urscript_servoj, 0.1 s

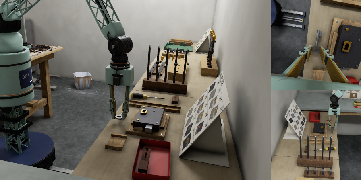R joints 19 55 90 0 35 70, 852 -283 811, 1 -1 -100, 100 1 1, 37. Torso joints 150. Base. Camera 1167 -1349 1362, -20 91 -35, 97 23 4
servoj([0.3306, 0.9677, 1.5638, -0.0056, 0.6032, 1.2301])
rq_move(201)
set_torso([0.150])
set_base([0.000, 0.000, 0.0000])

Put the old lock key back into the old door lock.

servoj([0.3244, 0.9018, 1.5999, -0.0239, 0.5869, 1.1858])
rq_move(255)
set_base([0.000, 0.000, -0.0004])
